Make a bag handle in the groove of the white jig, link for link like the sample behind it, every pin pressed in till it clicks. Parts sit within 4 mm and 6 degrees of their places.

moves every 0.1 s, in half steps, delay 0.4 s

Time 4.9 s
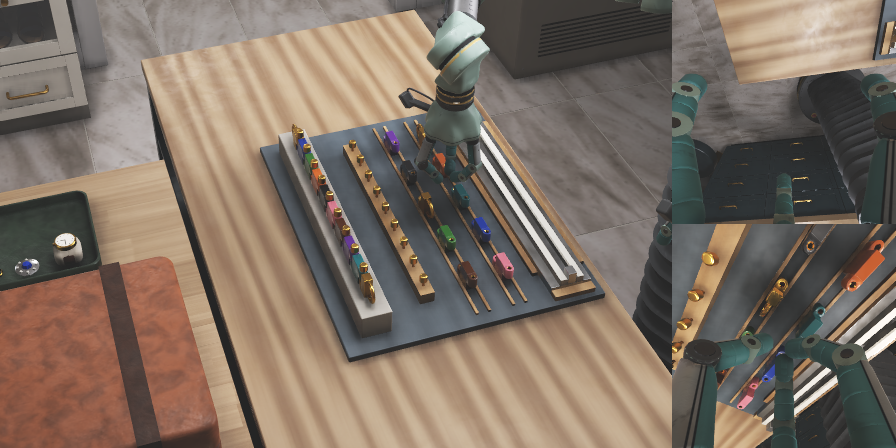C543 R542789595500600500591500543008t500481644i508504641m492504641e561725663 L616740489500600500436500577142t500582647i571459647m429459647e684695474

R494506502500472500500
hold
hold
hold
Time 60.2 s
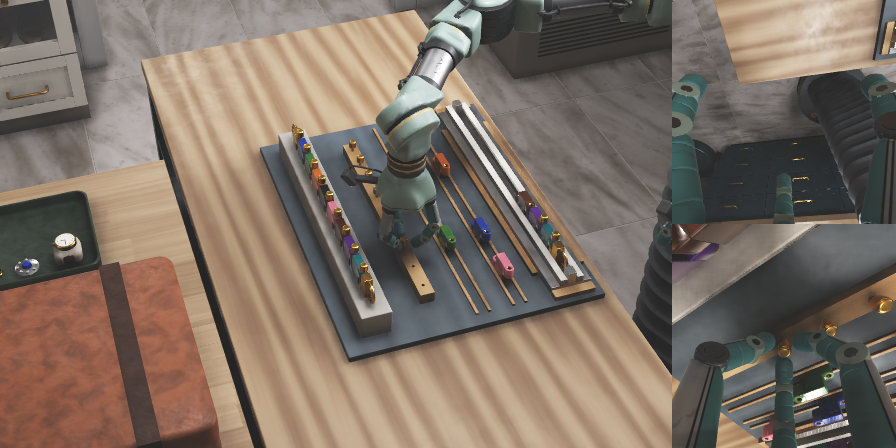C543 R523801570500600500567500574021t500482647i516509647m484509646e558730631 L616741489500600500436500577142t500582647i571459647m429459647e684695474

Rt500506500i495497500m504498501
Rt500506500i495497500m505497500
Rt500506500i495497500m506497500
Rt500502499i497499499m503498499
Rt500506496i492496495m508495495
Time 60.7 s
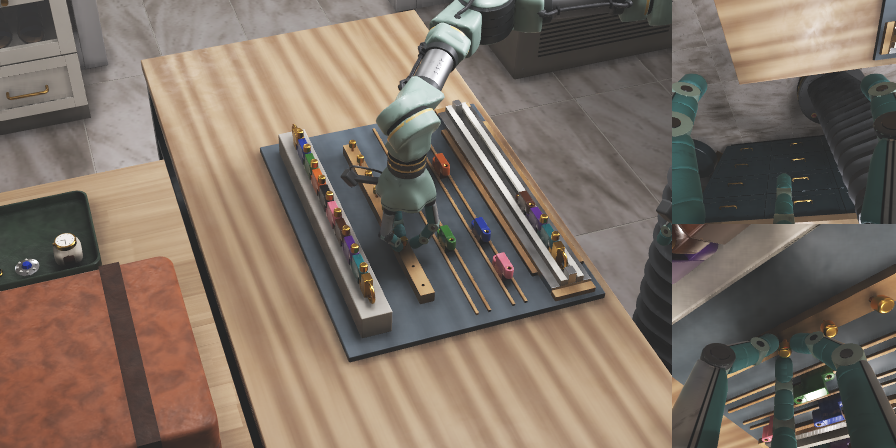C543 R523801570500600500567500574013t500486647i513507647m486508647e558730631 L616741489500600500436500577142t500582647i571459647m429459647e684695474

Rt500510493i487493491m513492491
R501496502t500512493i485491490m515491490
R504482502t500511494i486492491
R504466502
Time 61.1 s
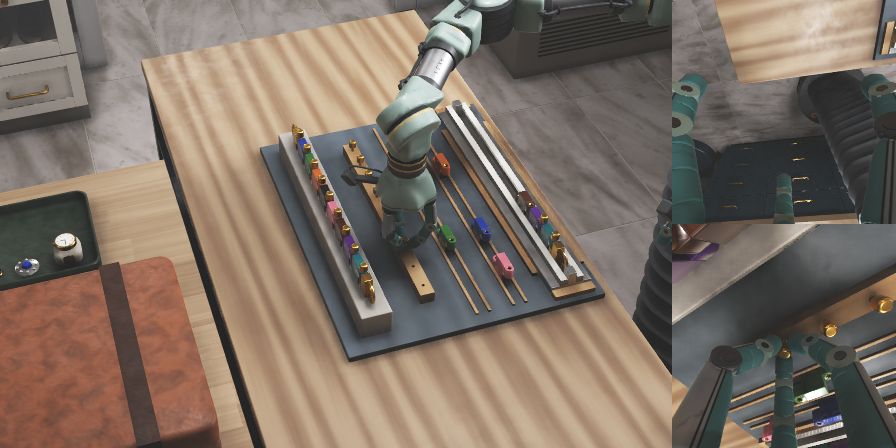C543 R523801570500600500567500574009t500489648i511506648m488507648e558730631 L616740489500600500436500577142t500582647i571459647m429459647e684695474

R504448502
R507440502
R535448510
R566462522
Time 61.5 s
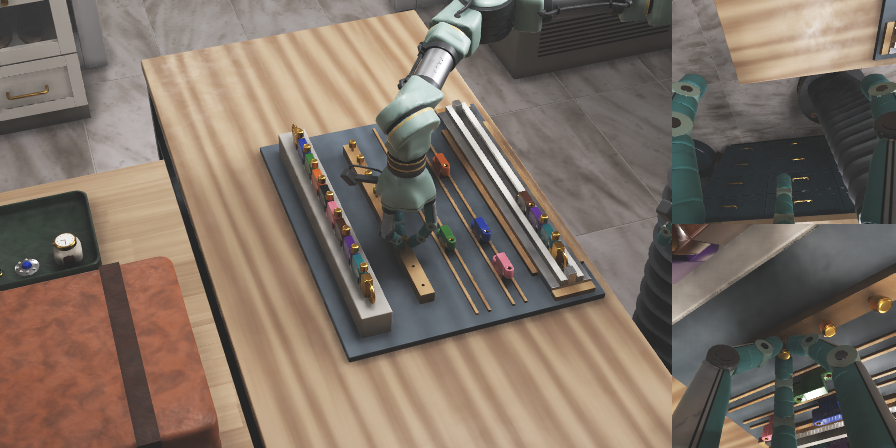C543 R523800570500600500567500574007t500490646i510506647m489506647e558730631 L616741489500600500436500577142t500582647i571459647m429459647e684695474

R598474531
R615478538
R622478540
R625478540
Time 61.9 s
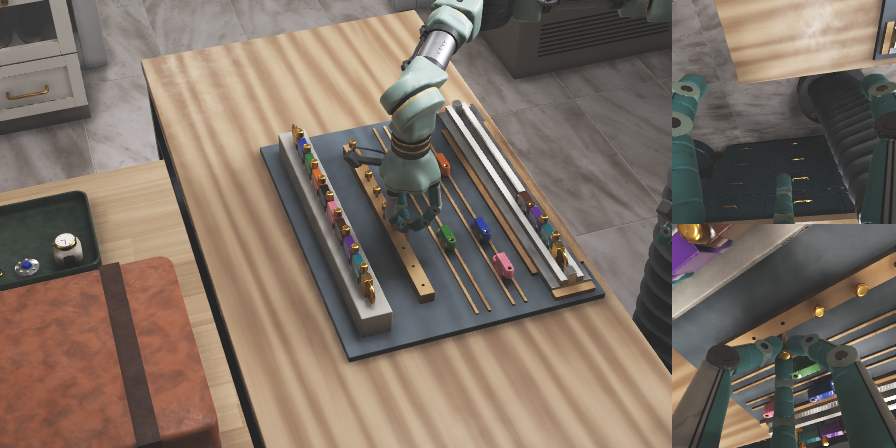C543 R526791570500600500567500574007t500490646i510506646m489506647e558725633 L616741489500600500436500577142t500582647i571459647m429459647e684695474

R625478540
R625480540
R623482539
R616486537
